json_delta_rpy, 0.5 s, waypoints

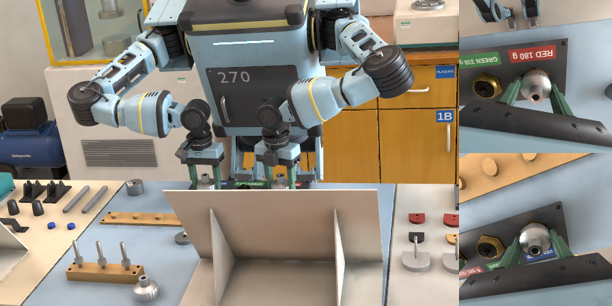R 327 -101 40, -1 0 -100, -7 -100 0, 55. L 326 109 42, 0 0 -100, 32 95 0, 55. Base. Camera 1873 501 862, -87 -29 -41, -27 96 -12

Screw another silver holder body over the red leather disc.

{"right": {"position": {"x": 1.8, "y": -0.6, "z": -1.2}, "rotation": {"roll": -0.4, "pitch": -0.2, "yaw": -53.2}, "grip": 0.41}, "left": {"position": {"x": -1.3, "y": 0.5, "z": -0.5}, "rotation": {"roll": -0.1, "pitch": 0.3, "yaw": -53.0}, "grip": 0.41}, "base": {"forward": 0.5, "left": -0.3, "turn_left": 0.0}}
